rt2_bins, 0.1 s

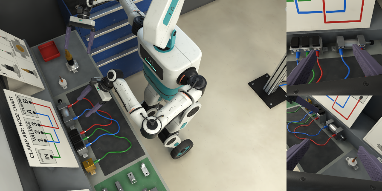R 410 -325 271, 62 53 -58, 64 -76 -1, 120. L 538 -39 185, 71 -16 -68, -9 -99 15, 90. Base. Camera 651 733 1463, -27 -44 -86, -83 56 -2

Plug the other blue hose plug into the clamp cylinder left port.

1 128 128 128 128 128 128 15 128 128 128 128 128 128 75 128 128 128
